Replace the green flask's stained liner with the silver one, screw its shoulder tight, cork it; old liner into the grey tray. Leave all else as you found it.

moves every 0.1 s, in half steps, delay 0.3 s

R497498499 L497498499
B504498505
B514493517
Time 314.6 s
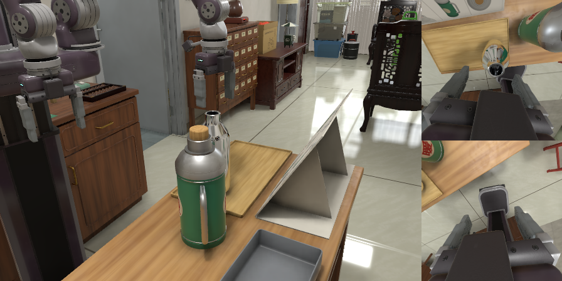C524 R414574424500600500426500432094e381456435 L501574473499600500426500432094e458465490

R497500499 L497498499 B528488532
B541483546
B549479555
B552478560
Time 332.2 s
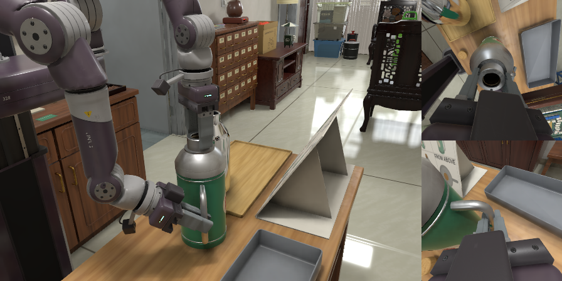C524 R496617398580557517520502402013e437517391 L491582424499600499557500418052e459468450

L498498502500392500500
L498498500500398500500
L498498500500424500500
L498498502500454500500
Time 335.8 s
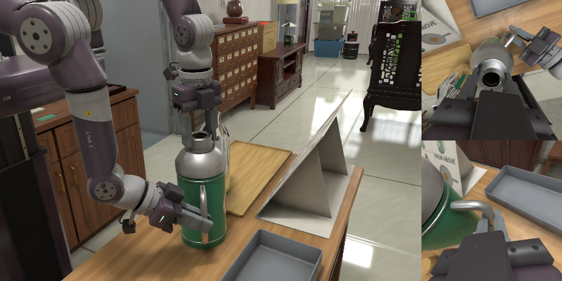C524 R496617398580557517520502402013e437517391 L491582424500600500416500446052e459468450

L498498500500394500500
L498498500498392500500
L498498502498390500500
L498498502498390500500
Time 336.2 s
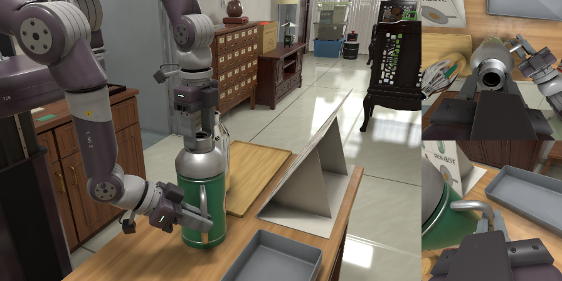C524 R496617398580557517520502402013e437517391 L491582424500600500447500415052e459468450

L500498500500390500500
L500498500500390500500
L498498500498392500500
L498498502498392498500
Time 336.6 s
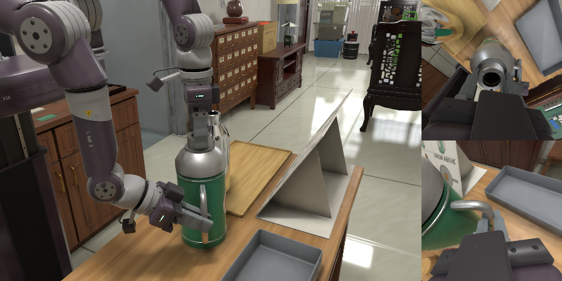C524 R496617398580557517520501402013e437517392 L491582425500600500527500404052e459468450

L498498502500392498500
L498498502500390498500
L498498500500390498500
L500498502500396498500
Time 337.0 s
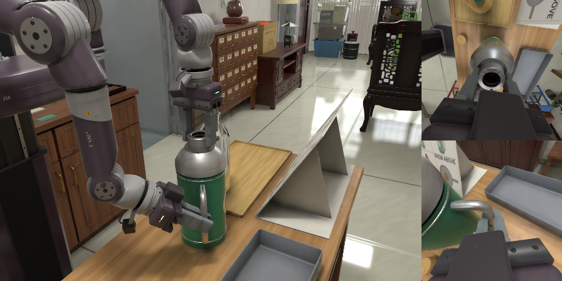C524 R496617398580557517520501402013e437517392 L491582424499600500589501455052e459468450

L500498502500424498500
L498498502500454498500
L498498502500478498500
hold
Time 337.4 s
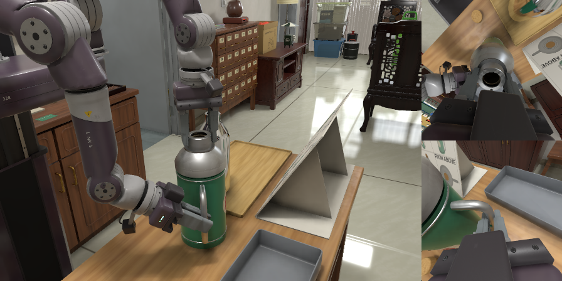C524 R496617398580557517520501402013e437517391 L491581424499600500595501531052e459468450

hold
L498498502502500498514
hold
hold
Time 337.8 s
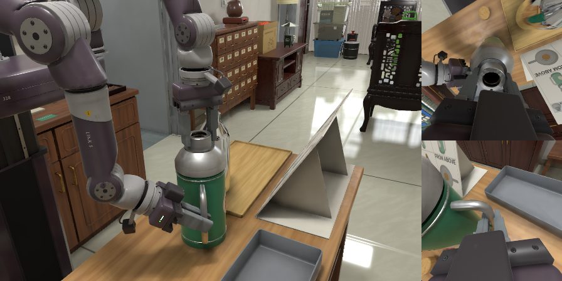C524 R496617398580557517520501402013e437517391 L491581424499600500590501544052e459468451

hold
L498498500500508500500
L498498500500548500500
L500500500500588500500
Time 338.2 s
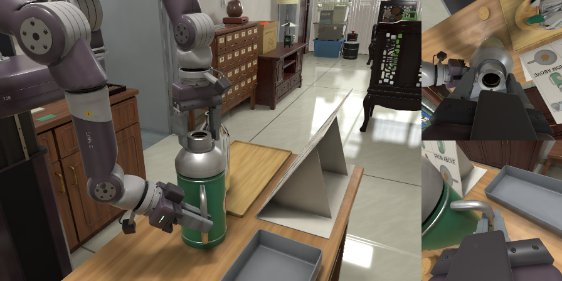C524 R496617398580557517520502402013e437517391 L491581425500600500589500545066e458468450

L498500500500606498500
L498498500500610498500
L498496500500610500500
L498498500500608500500
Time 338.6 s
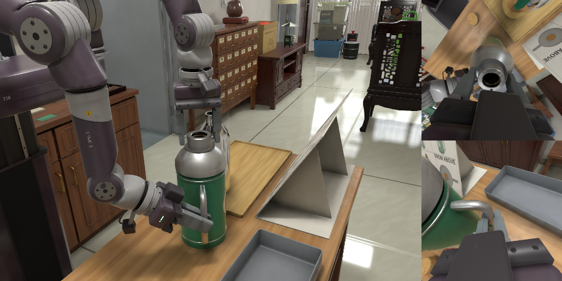C524 R496617398580557517520502402013e437517391 L491582424500600500600500502066e459468450

L498500500500610500500
L498498502502610500500
L498498502502608500500
L498498500500610500500
